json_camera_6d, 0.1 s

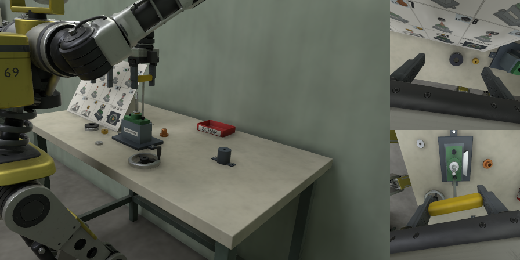R -178 -159 1033, -7 95 30, 49 -23 84, 83. L -384 -196 1229, -6 95 30, 75 24 -62, 110. Base. Camera 388, 6 -95 -30
{"right": {"position": [-0.178, -0.159, 1.033], "rotation": [-0.868, -0.203, 0.453, 0.492, -0.228, 0.840], "gripper": 0.083}, "left": {"position": [-0.384, -0.196, 1.229], "rotation": [0.664, -0.183, 0.725, 0.746, 0.240, -0.621], "gripper": 0.110}, "base": [0.000, 0.000, 0.000]}

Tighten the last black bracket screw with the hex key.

{"right": {"position": [-0.178, -0.159, 1.033], "rotation": [-0.888, -0.190, 0.418, 0.455, -0.238, 0.858], "gripper": 0.074}, "left": {"position": [-0.384, -0.196, 1.229], "rotation": [0.663, -0.183, 0.726, 0.746, 0.240, -0.621], "gripper": 0.110}, "base": [0.000, 0.000, 0.000]}
